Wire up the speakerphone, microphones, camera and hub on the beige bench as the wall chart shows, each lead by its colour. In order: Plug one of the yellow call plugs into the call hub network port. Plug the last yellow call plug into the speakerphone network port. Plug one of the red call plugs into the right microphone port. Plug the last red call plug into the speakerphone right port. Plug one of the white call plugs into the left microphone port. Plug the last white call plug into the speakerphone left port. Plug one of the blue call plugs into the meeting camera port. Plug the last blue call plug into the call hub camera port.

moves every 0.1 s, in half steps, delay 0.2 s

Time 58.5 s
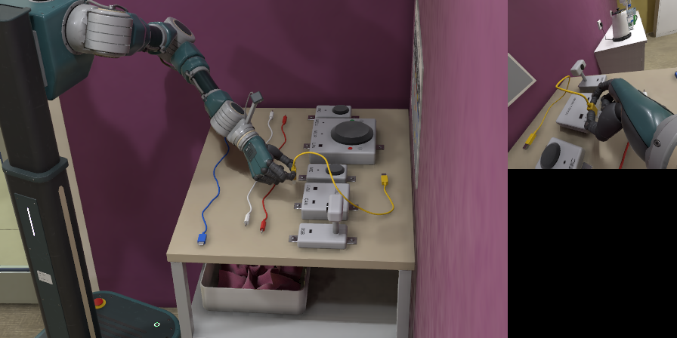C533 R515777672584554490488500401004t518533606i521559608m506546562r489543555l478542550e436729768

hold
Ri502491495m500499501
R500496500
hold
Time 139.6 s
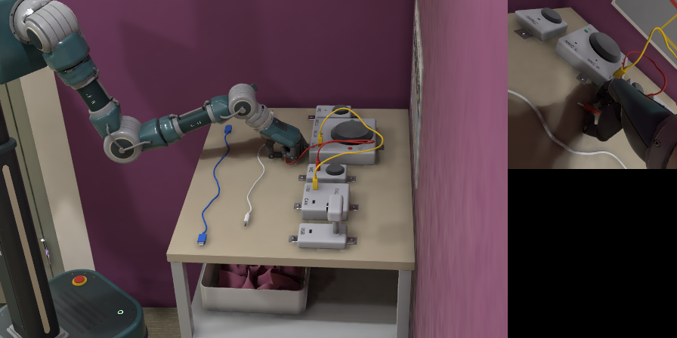C533 R510796722500600508600500499013t517527606i518566607m506543574r490540566l478539560e406771712

R496504499i499501501
R496502499t500502501i500498501
Rt500505501i500496501
R496502501t500505500i500495500
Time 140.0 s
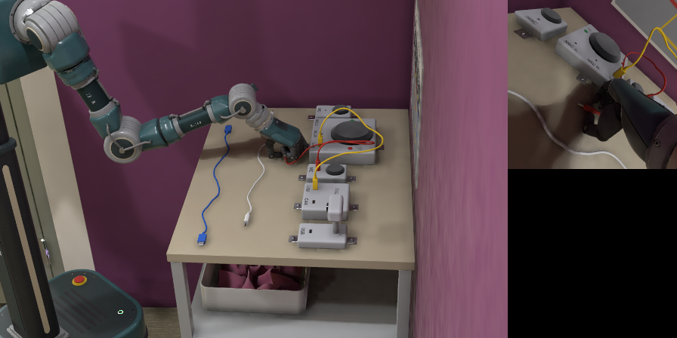C533 R510796722500600508600500499012t517527606i518566607m506543574r490540566l478539560e406771712

R496502501i500495500
Ri500495500
Rt500501500i500496500
Rt500502500i500496500
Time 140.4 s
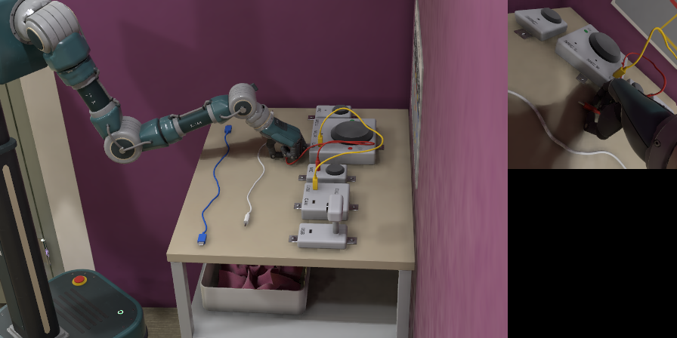C533 R510796722500600508600500499005t517532606i518561607m506543574r490540566l478539560e406771712

Rt500503500i500496500
Rt500499500i500500501
Rt500502499i500498499l501500499
Rt501505498i501495498m500500497r500500497l501500497
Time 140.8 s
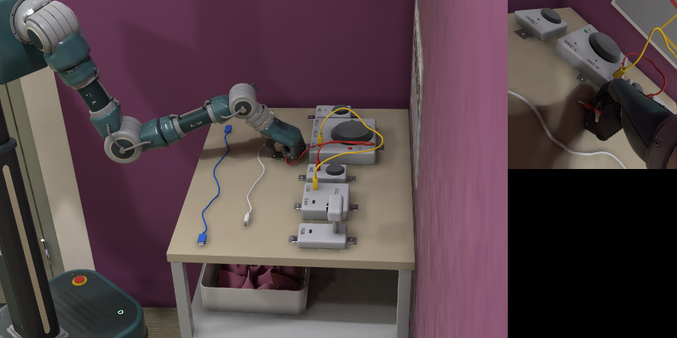C533 R510796722500600508600500499002t517534606i518558608m506543574r490540566l478539560e406771712

Rt501507497i501494497
Rm500500497r500500497l501500497
Rm500500497r500500497l501500498
Rm500500497r500500497l500500498
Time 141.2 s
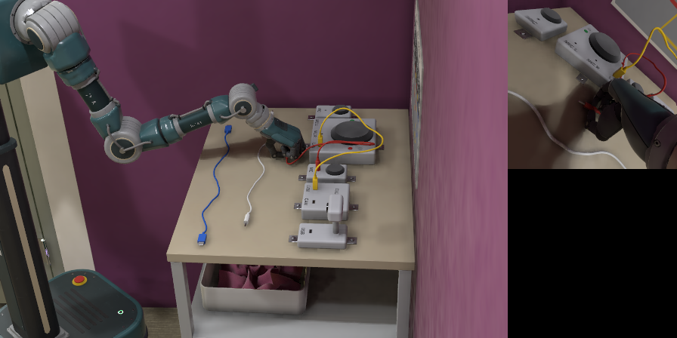C533 R510796722500600508600500499000t517535606i519557607m506543571r490540563l479539557e406771712

Rm500500497r500500497l500500498
hold
Ri501494498m500500497r500501497l500501498
R496498501500498500500t501508497i501492497m500500497r500501498
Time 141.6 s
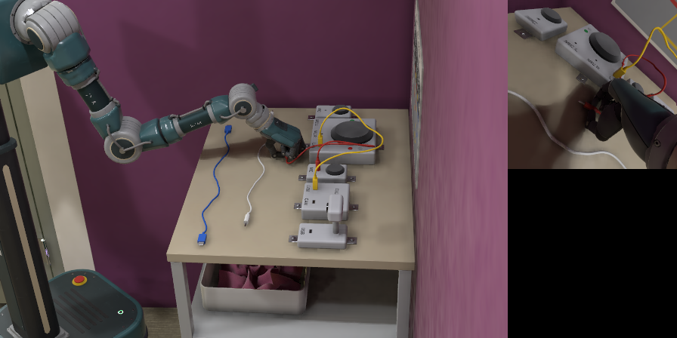C533 R510796722500600508600500499000t517535606i519557607m506543568r490540560l479539554e406771712

R498482501497494497500t502515492i503486492m500501498r500501499l500501499
R501466504492488494500t503521487i504481487m500501499r499502499l500501499
R508452506485480488500m500501499
R511452509479472482500t503521487i505481486m500501499l500501499
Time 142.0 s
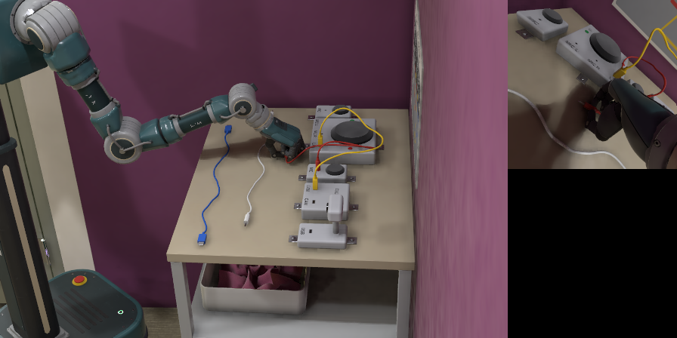C533 R511794722501600507600499502000t518536606i519556607m506544565r490541558l479540552e407770711

R516454509475464477500r500501499
R517458511474460475500t503520488m500500499
R521460512474460475500
R520466514473460476500
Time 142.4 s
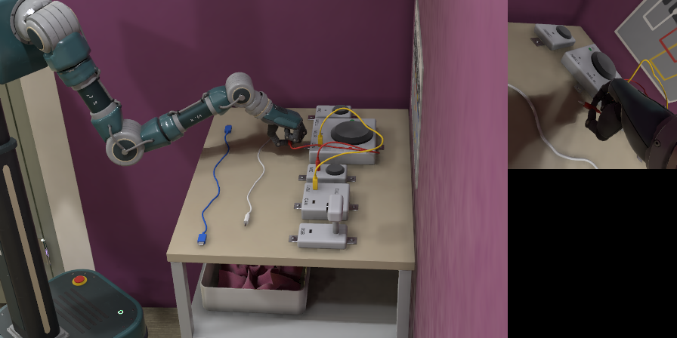C533 R514785724514599493596488524000t518537605i519556607m506545564r490543557l478542551e408769704

R522468516473460476500
R522472514473460476500
R522474514473460476500
R522478514473460476500
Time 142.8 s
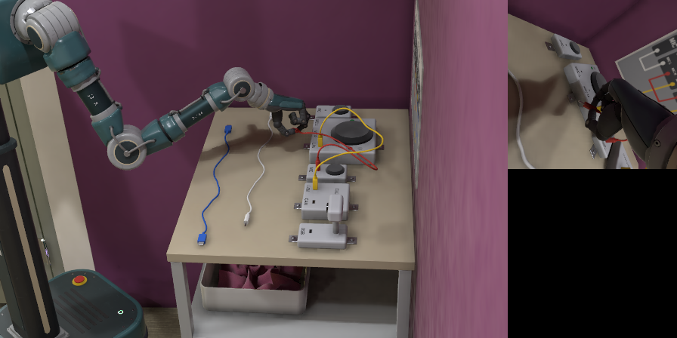C533 R520778726535592481582480553000t518537605i519556607m506545563r490543556l478542551e411767695

R522478514474460475500
R522480514474460475500
R524484513473460476500
R525486512473460476500
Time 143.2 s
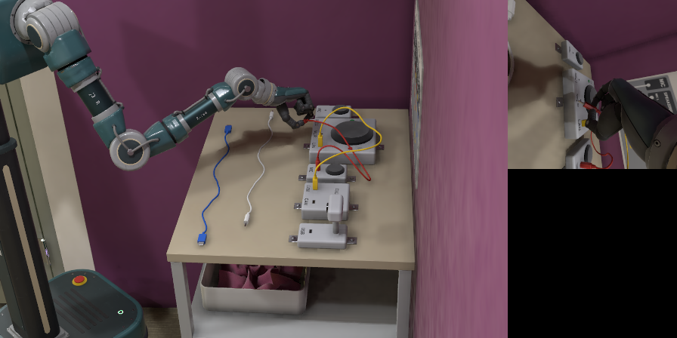C533 R525773729556579477560480578000t518537605i519556607m506545563r490543556l478542551e415762685

R525490512473460476500
R525494510474460475500
R522502509478464478500e530450458
R521508505481472483500
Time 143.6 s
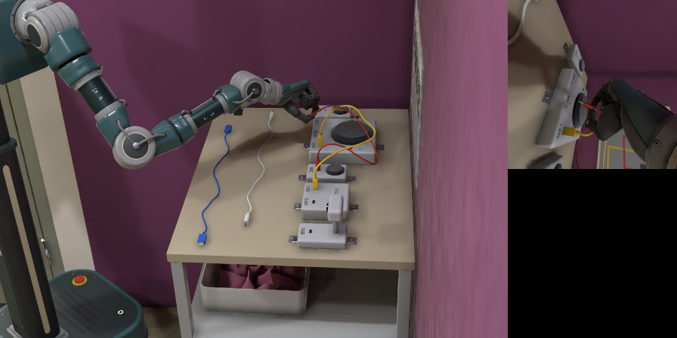C533 R532771732575563481532490594000t518537605i519556607m506545563r490543556l478542551e421753674

R516512505487480487500
R513514502493488492500
R506508500497494497500
hold
